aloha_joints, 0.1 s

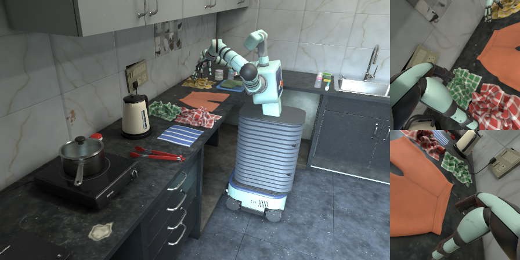R joints 78 50 -36 77 124 -96 -5, 615 -152 938, -3 3 -100, 31 95 2, 81, tips 13 -10 103, 18 89 104, 3 90 105. L joints 65 123 -17 123 145 -81 42, 400 302 1124, 0 0 -100, -94 34 0, 81, tips 13 10 103, 18 -89 104, 3 -89 105. Torso joints 158. Base. Camera -191 1936 1597, 33 -83 -45, -93 -38 2
[1.131, 2.139, -0.291, 2.143, 2.530, -1.412, 0.741, 1.00, 0.013, 0.010, 0.103, 0.018, -0.089, 0.104, 0.003, -0.089, 0.105, 1.357, 0.872, -0.632, 1.338, 2.165, -1.671, -0.084, 1.00, 0.013, -0.010, 0.103, 0.018, 0.089, 0.104, 0.003, 0.090, 0.105, 0.158, 0.000, 0.000, 0.000]

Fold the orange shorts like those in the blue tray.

[1.129, 2.137, -0.293, 2.144, 2.526, -1.409, 0.741, 1.00, 0.013, 0.010, 0.103, 0.018, -0.089, 0.104, 0.003, -0.089, 0.105, 1.398, 0.856, -0.673, 1.317, 2.160, -1.670, -0.106, 1.00, 0.013, -0.010, 0.103, 0.018, 0.089, 0.104, 0.003, 0.090, 0.105, 0.158, 0.000, 0.000, 0.000]
